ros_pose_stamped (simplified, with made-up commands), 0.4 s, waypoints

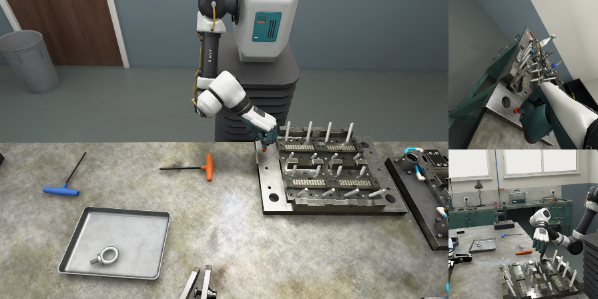R 444 -31 51, 28 9 -96, 14 98 14, 0, tips 21 44 80, 17 52 125, 6 43 74, -10 40 66, -22 39 60. Camera 1022 -208 686, -66 6 -75, 5 100 5
pose: {position: {x: 0.4443, y: -0.0310, z: 0.0510}, orientation: {x: 0.078, y: 0.986, z: 0.058, w: 0.135}}
gripper: {position: 0.0000}
thumb: {thumb_x: 0.0209, thumb_y: 0.0444, thumb_z: 0.0800}
index: {index_x: 0.0166, index_y: 0.0515, index_z: 0.1254}
middle: {middle_x: 0.0061, middle_y: 0.0435, middle_z: 0.0743}
ring: {ring_x: -0.0099, ring_y: 0.0405, ring_z: 0.0659}
little: {little_x: -0.0225, little_y: 0.0388, little_z: 0.0600}

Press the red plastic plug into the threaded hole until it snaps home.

pose: {position: {x: 0.4443, y: -0.0314, z: 0.0689}, orientation: {x: 0.071, y: 0.986, z: 0.058, w: 0.138}}
thumb: {thumb_x: 0.0209, thumb_y: 0.0446, thumb_z: 0.0800}
index: {index_x: 0.0179, index_y: 0.0457, index_z: 0.1238}
middle: {middle_x: 0.0061, middle_y: 0.0440, middle_z: 0.0747}
ring: {ring_x: -0.0100, ring_y: 0.0405, ring_z: 0.0658}
little: {little_x: -0.0219, little_y: 0.0386, little_z: 0.0602}
